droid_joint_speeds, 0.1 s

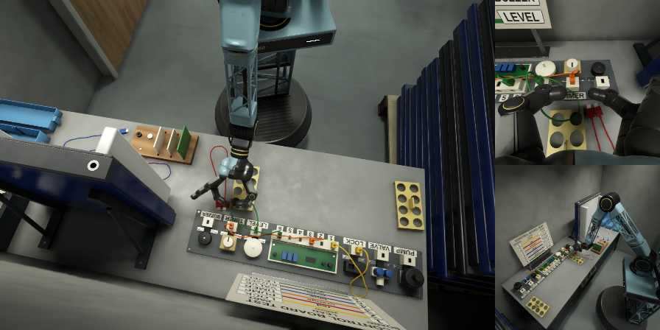R joints 23 42 3 127 4 -44 89, 732 -256 124, 75 -31 -58, -40 -92 -3, 34, tips 0 -30 158, 30 124 157, 0 28 160, -30 122 160. Torso joints 466. Base. Camera 993 -209 1140, -36 3 -93, 15 99 -3

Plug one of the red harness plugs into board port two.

[-0.05, -0.19, -0.11, -0.25, 0.69, 1.13, 0.09, 0.77, 0.000, 0.000, 0.000, 0.000, 0.000, 0.000, 0.000, 0.000, 0.000, 0.000, 0.000, 0.000, 0.000, 0.000, 0.000, 0.00]
